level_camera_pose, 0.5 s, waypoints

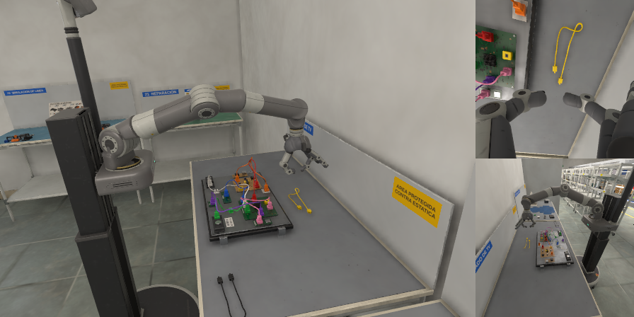R 237 547 1204, 4 100 1, 94 -5 33, 26, tips 0 -25 158, 30 125 157, 0 24 160, -30 124 157. Base. Camera 739, -2 36 93, 100 6 0
R559637551504600501594495533026t500500500i500500500m500500500r500500500 B500500500

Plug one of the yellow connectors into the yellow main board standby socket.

R561669551506600501594494533026i500498501
